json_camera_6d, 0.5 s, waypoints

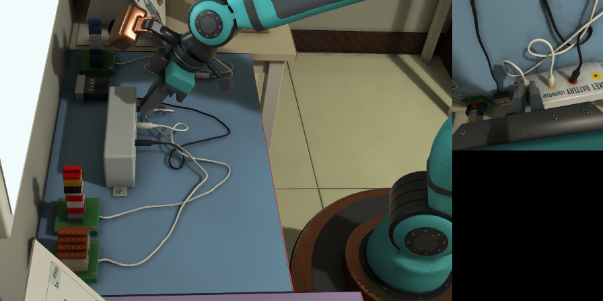R -145 -85 1211, -59 62 52, 8 69 -72, 10. Camera 827, 8 -73 -68
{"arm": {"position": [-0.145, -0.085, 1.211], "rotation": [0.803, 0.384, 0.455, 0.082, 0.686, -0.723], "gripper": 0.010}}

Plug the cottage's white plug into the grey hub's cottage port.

{"arm": {"position": [-0.144, -0.085, 1.211], "rotation": [0.803, 0.385, 0.455, 0.081, 0.686, -0.723], "gripper": 0.026}}
